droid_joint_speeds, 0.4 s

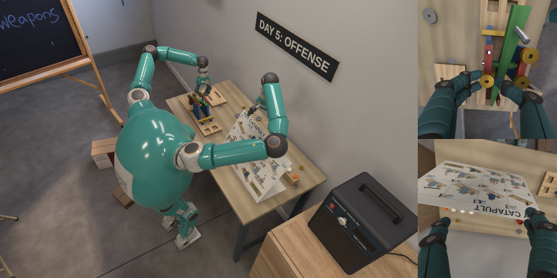R joints 110 73 -66 98 111 -105 -36, 453 -239 339, 0 0 -100, 0 100 0, 126, tips 0 -75 146, 12 74 147, -12 74 147. L joints 108 74 -93 100 -75 79 -144, 488 267 180, 0 0 -100, -98 18 0, 19, tips 0 20 145, 12 -17 146, -12 -17 146. Torso joints 463. Base. Camera -309 -760 1204, 42 51 -75, 77 -64 -1

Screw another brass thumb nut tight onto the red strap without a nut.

[0.00, 0.00, 0.00, 0.00, 0.00, 0.00, 0.00, 0.00, 0.000, 0.000, 0.000, 0.000, 0.000, 0.000, 0.000, 0.000, 0.000, 0.12, -0.04, -0.15, -0.01, 0.02, -0.03, 2.20, 0.82, 0.000, 0.002, 0.000, 0.000, -0.003, 0.000, 0.000, -0.003, 0.000, 0.001, 0.000, 0.000, 0.000]
